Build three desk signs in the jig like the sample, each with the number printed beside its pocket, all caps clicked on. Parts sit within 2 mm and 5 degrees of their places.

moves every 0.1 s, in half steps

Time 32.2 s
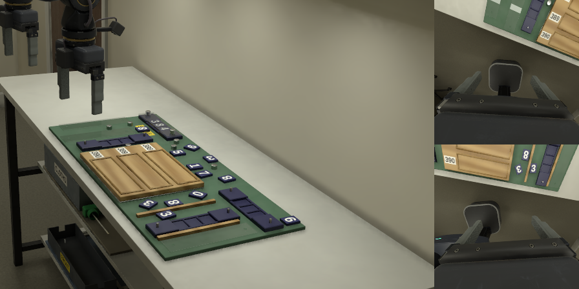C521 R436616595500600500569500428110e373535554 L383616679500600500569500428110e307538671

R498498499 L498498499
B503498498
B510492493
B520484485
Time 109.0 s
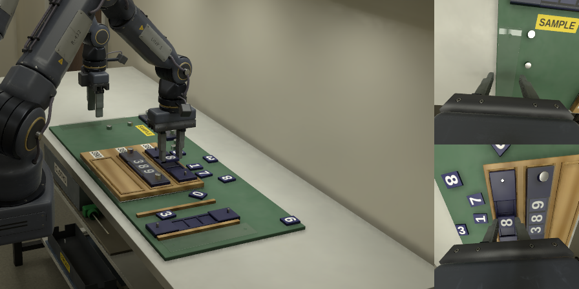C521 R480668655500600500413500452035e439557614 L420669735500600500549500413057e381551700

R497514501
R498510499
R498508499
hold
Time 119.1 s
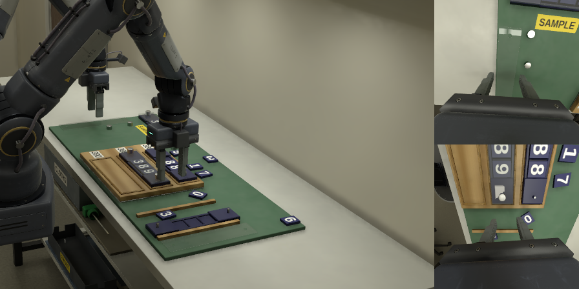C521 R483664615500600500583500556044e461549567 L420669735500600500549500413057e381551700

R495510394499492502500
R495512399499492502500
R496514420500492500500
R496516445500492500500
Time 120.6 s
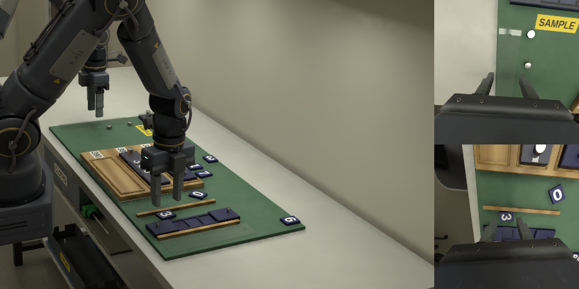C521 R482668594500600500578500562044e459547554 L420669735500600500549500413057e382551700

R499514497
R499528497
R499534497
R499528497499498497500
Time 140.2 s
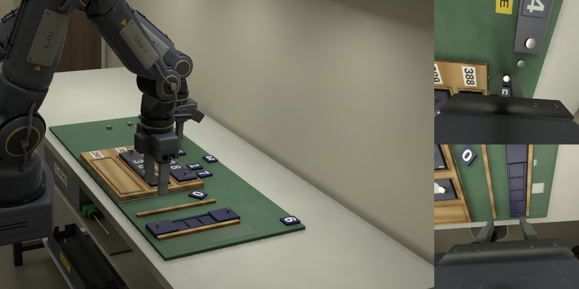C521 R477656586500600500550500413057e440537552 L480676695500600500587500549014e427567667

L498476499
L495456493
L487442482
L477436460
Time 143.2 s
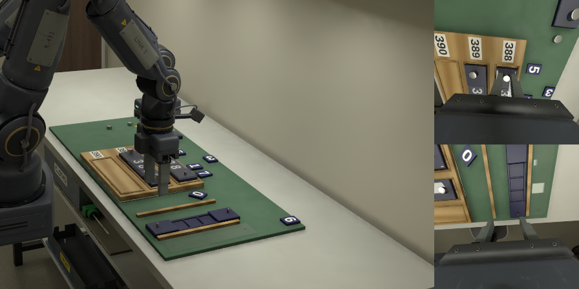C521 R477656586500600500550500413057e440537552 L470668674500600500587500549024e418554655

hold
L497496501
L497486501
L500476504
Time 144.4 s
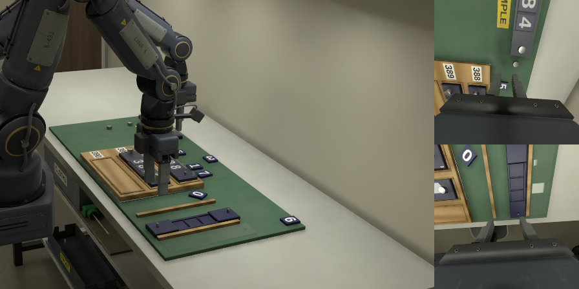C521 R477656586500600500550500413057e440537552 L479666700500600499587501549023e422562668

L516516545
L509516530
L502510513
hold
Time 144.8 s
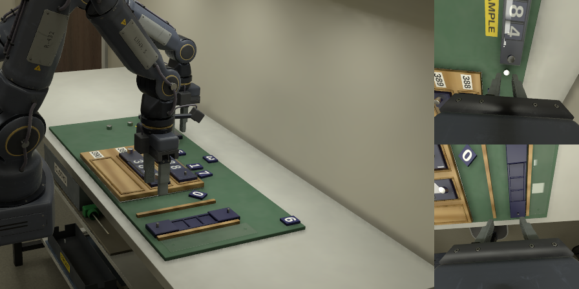C521 R477656586500600500550500413057e440536552 L481669706500600499587501549023e425567673

L498498499
hold
L499500502
L500514500
L498528499
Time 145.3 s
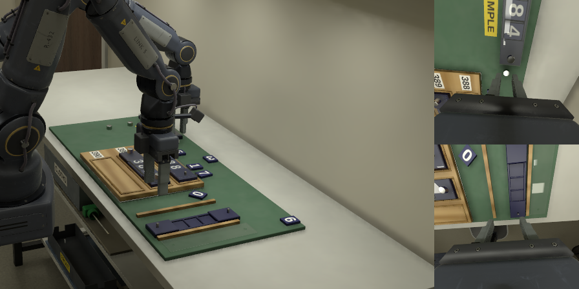C521 R477656586500600500550500413057e440536552 L482671706500600499587500549023e425567673

L498530499503502499500
L497526501
L497518501
L497512501
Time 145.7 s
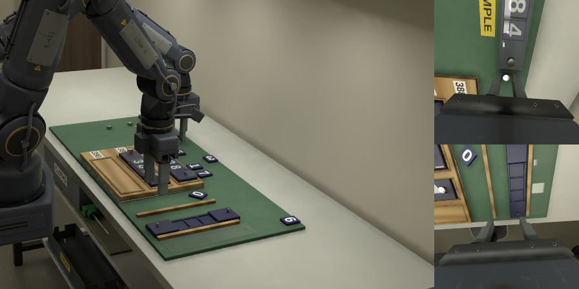C521 R477656586500600500550500413057e440537552 L481676706500600501587500548023e427570673

L498506499
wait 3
L498498499500500500477
hold
hold
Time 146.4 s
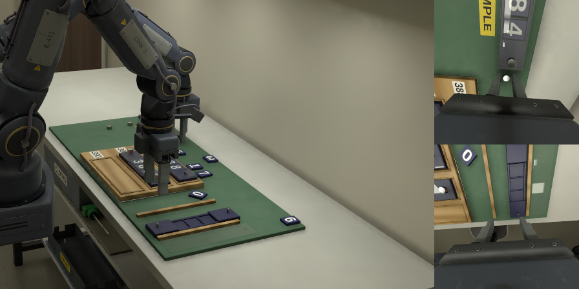C521 R477656586500600500550500413057e440537552 L481676706500600500587500548023e427571673

hold
hold
hold
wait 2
L497488501
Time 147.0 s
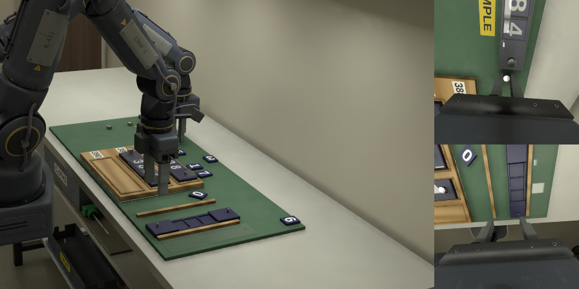C521 R477656586500600500550500413057e440537552 L481676706500600500587500548015e427571673

L499474497
L502456485
L502444467
L506444439
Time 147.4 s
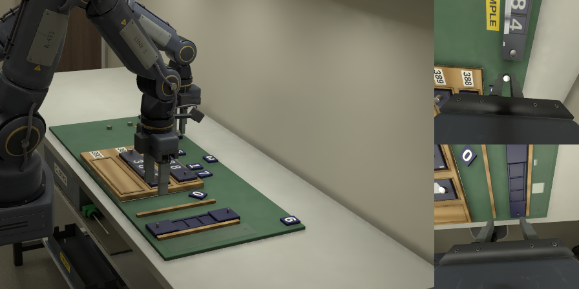C521 R477656586500600500550500413057e440536552 L482667701500600501587499548015e425566670

L509454418
L511464401
L513472398
L512480397
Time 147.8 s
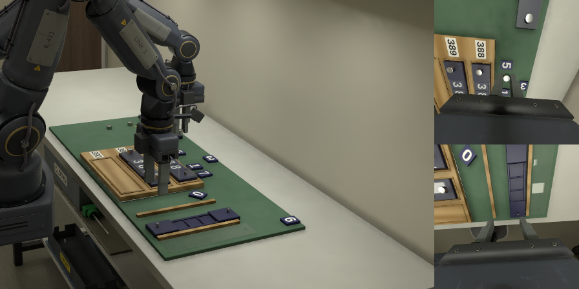C521 R477656585500600500550500413057e440537552 L485660681500600501587499549015e423560659

L512486397
L512490397497500501500
L514494393
L513496395
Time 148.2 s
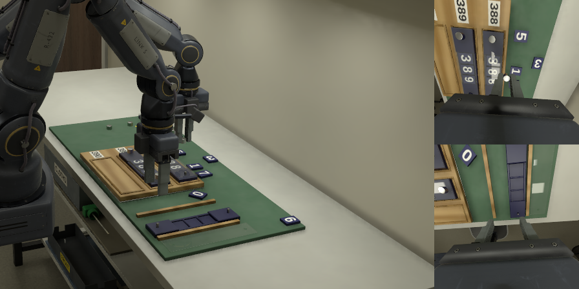C521 R477656586500600500550500413057e440537552 L488659660500600500587500549015e423558648

L513500395
L511502401
L509504414
L506508439
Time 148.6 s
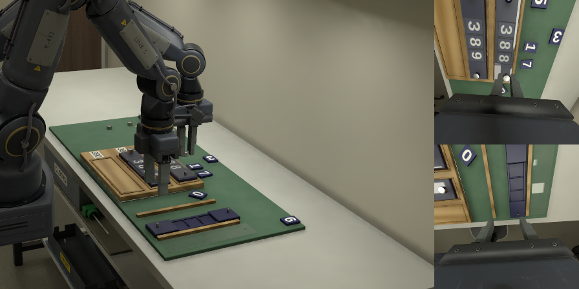C521 R477656585500600500550500413057e440537552 L490659641500600500587500548015e423560637

L504510456
L500506479
hold
L497498501
hold
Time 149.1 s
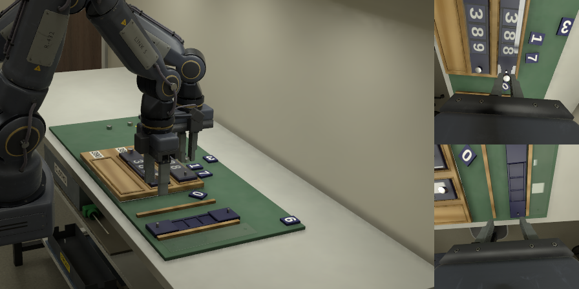C521 R477656585500600500550500413057e440537552 L491661637500600500587500549015e424562634

L499502502
L497514501
L497528501
L496528500501500498500
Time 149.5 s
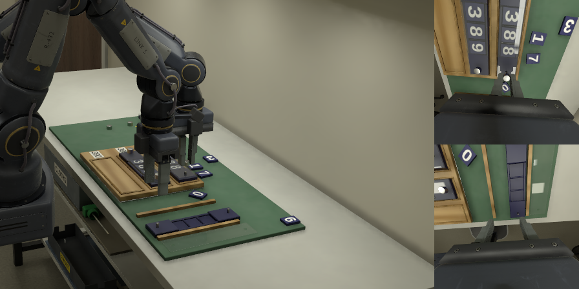C521 R477656585500600500550500413057e440537552 L491664637500600500587501549015e425563634

L497522501
L498514499
L498512499
L497510501
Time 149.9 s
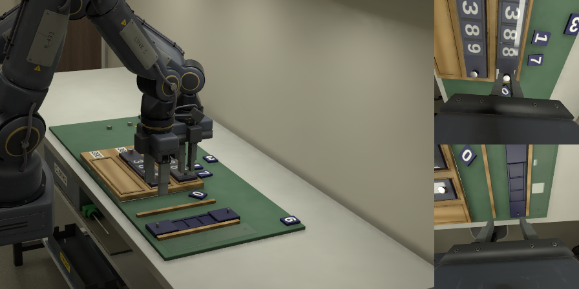C521 R477656585500600500550500413057e440537552 L491668636500600500587500549015e426565633

L497510501
L499508502
L497510501
hold
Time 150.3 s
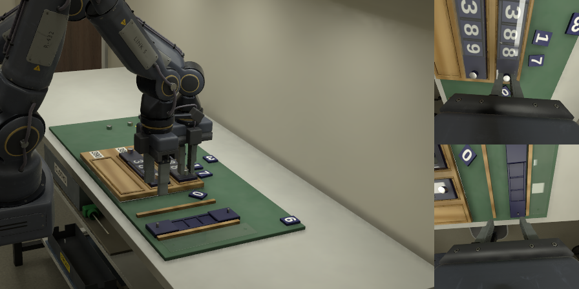C521 R477656585500600500550500413057e440537552 L491669636500600500587500549015e426565633

hold
L497502501
L497498501499500502510
L497498501500500500509
hold
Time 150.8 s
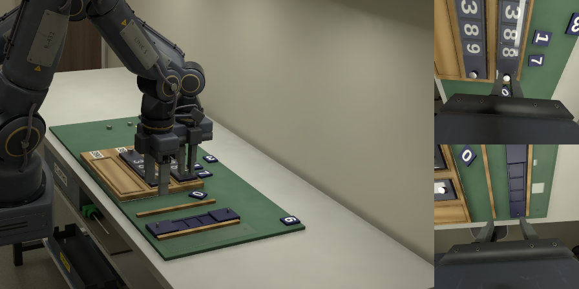C521 R477656585500600500550500413057e440537552 L491669636500600500587500549019e426565633

hold
R498500499500504500460 L497494501
R497502494500522500460 L497484501
R493504487500544500460 L497474505500504500500
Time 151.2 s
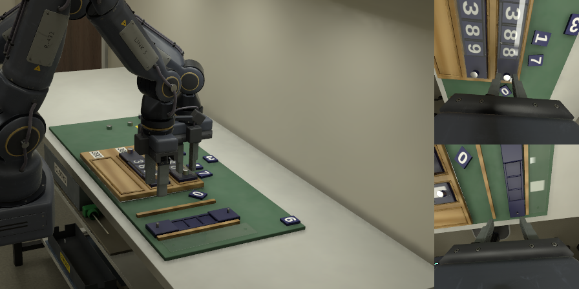C521 R477656584500600500541500409057e440537552 L491667636500600500587500548024e426564633

R490506481500564500500 L488466525500522500500
R489510475500576500500 L476466548500544500500
R488514473500580500500 L463474575500562500500
R489518471499582497500 L456484592500574500500
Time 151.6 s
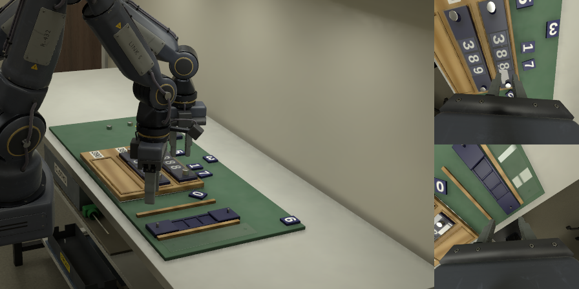C521 R475659579500600500488500401044e439536553 L485661648500600500599500516024e422558641

R487520470498582499460 L454492600499578502500
R489522471500580500463 L454496600499578502500
R490524476500582500500 L452498604500580500500
R494524483500578500500 L452498599500580500500
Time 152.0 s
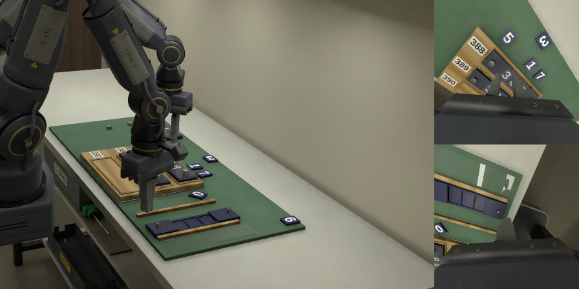C521 R473664574500600500435500424000e440536556 L476660669500600500592500461024e416553659

R494518490500570500500 L452500599500580500500
R496514495500558500500 L454504600500580500500
R497506498499534497500 L454504600500580500500
R498502499 L453504597500578500500
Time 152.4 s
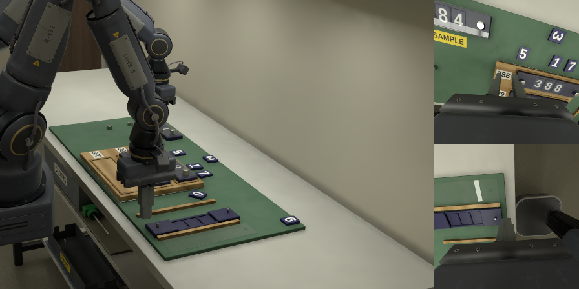C521 R473667573500600500413500451000e442537560 L467661690500600500556500417024e409552676

L452504599500578500500
L455508598500578500500
L455510598500580500500
L453508602501582498500
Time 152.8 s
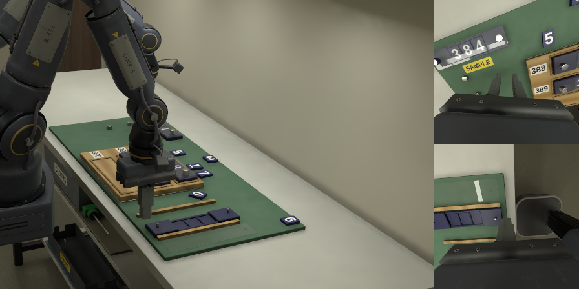C521 R473667573501600500413500450000e442537561 L457663710500600499502499400024e401554690

L451510601501582498500
L454512596500578500500
L458514591502580501500
L464514578500578500500
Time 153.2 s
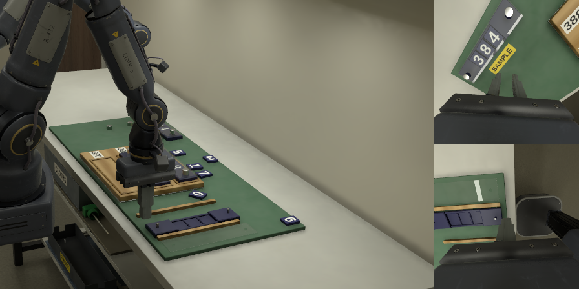C521 R473667573501600500413500450000e442537561 L449666730500600500449499414024e393559703

L470516559501570498500
L480514539501558498500
L491508516502534501500
L497502505502514501500
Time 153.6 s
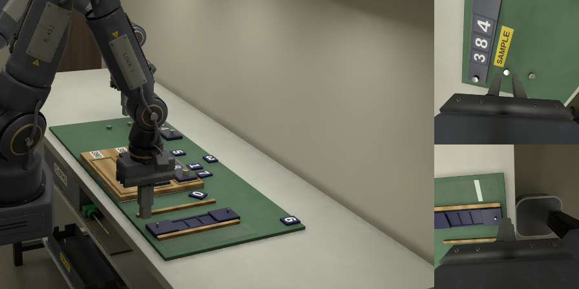C521 R473667573501600500413500450000e442537561 L445668737500600500423499436024e389563709

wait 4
L499498497
hold
hold
hold
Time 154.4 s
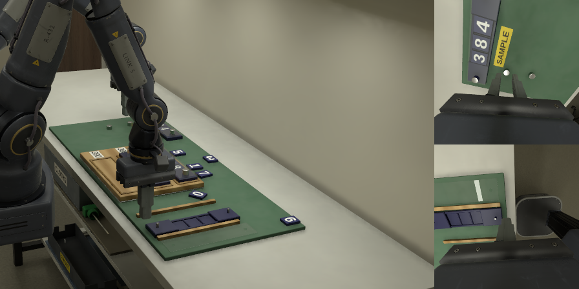C521 R473667573501600500413500450000e442537561 L445668737500600500423500437024e389563709

R498516499502502501500
R498532499
R498538499 L501498498
R498532499
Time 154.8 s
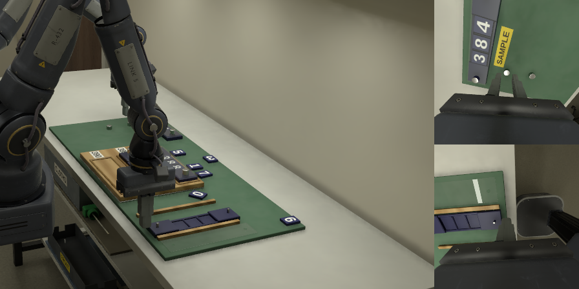C521 R473673573500600500413500451000e448540563 L445668737500600500423500437024e389563709

R497524498500500500500
R498514499
R503504502
R509500505
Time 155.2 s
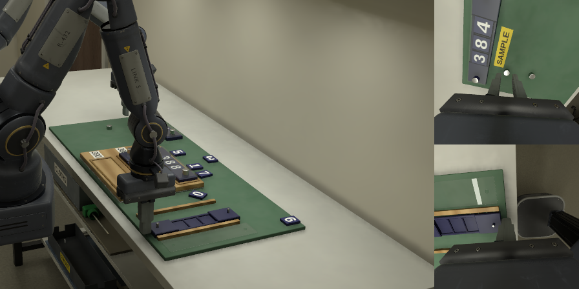C521 R473676573500600500413500451000e452542565 L445668737500600500423500437024e389563708

R516500509
R523500513
R528500516
R530500517
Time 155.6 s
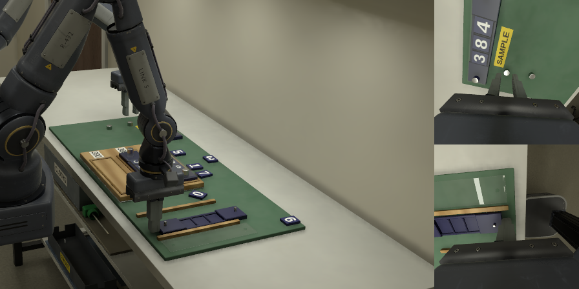C521 R478676576500600500413500451000e453543567 L445668737500600500423500437024e389563708

R530500517
R524498514
R519498511
R513498505
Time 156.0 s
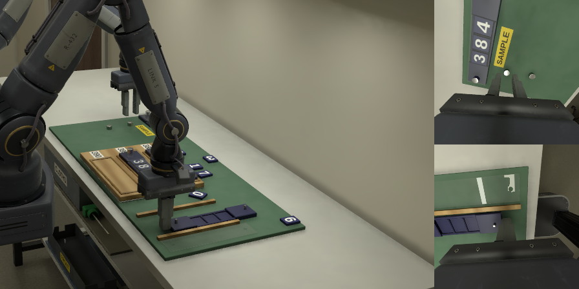C521 R483676579500600500413500451000e455544569 L445668737500600500423500437024e389563708

R504500500
R498500499
R497500498
hold
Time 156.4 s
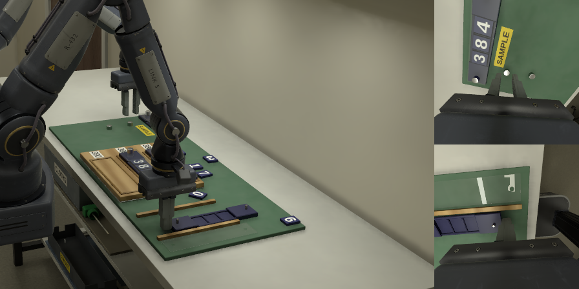C521 R483676579500600500413500451000e455545569 L445668737500600500423500437024e389563708

hold
hold
R498488499
R500474500500496500540
R512462507500478500540
